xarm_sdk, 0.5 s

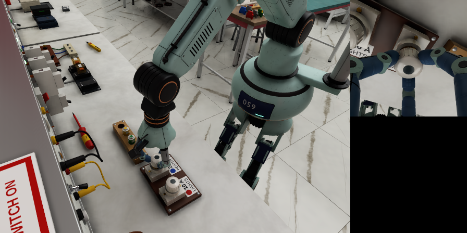R 557 -80 81, -1 -1 -100, -35 -94 1, 28, tips 0 -22 145, 19 11 145, -20 11 146. Base. Camera 856 199 607, -60 -45 -67, -64 77 5
arm.set_servo_cartesian([556.8, -80.4, 81.1, 179.5, 0.1, -20.7])
arm.set_gripper_position(167)
arm.move_thumb(0.0, -21.5, 145.3)
arm.move_index(19.0, 10.8, 145.2)
arm.move_middle(-19.5, 11.3, 145.6)
base.move(0.0, 0.0, 0.0)

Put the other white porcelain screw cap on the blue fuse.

arm.set_servo_cartesian([557.5, -80.1, 79.9, 179.6, -0.2, -77.1])
arm.set_gripper_position(79)
arm.move_thumb(0.0, -10.6, 140.3)
arm.move_index(6.0, 1.6, 138.2)
arm.move_middle(-6.5, 1.8, 138.1)
